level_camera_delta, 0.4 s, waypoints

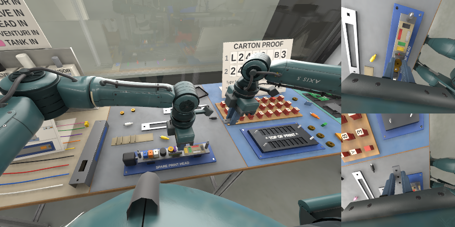R 231 375 345, 0 100 0, 15 0 -99, 17. L 33 411 258, -1 100 0, 15 0 -99, 19. Base. Head -8 45. Camera 1301, 0 71 71, 100 0 0

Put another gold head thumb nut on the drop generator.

R500500500500500500483 L501505499500500500492 B500500500
